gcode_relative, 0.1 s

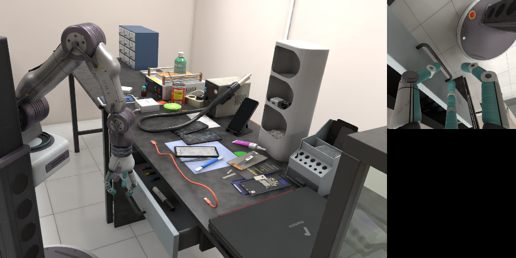R 89 -295 66, 0 0 -100, 26 97 0, 40, tips 0 -28 123, 22 13 123, -22 13 123. Camera -665 -685 655, 89 21 -41, 27 -96 8

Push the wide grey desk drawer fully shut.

G91 G1 X7.8 Y-7.5 Z-3.9 A0.0 B0.0 C0.0 S28.9
M100 (thumb) 0.0 -2.1 2.9
M100 (index) 13.5 6.7 6.0
M100 (middle) -13.5 6.7 6.0
